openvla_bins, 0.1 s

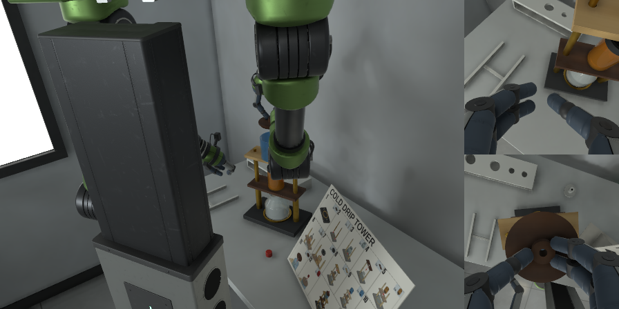R 129 -126 1331, 22 81 54, 79 17 -58, 19, tips 0 -18 144, 12 19 146, -12 17 146. L -26 56 1390, 35 44 82, 87 16 -46, 12, tips 0 15 145, 12 -14 146, -12 -14 147. Base. Camera 1690, -10 -87 -48

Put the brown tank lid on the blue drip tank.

128 129 129 128 128 128 8 128 128 128 128 128 128 128 128 128 128 128 128 128 128 128 25 128 128 128 128 128 128 128 128 128 128 128 128
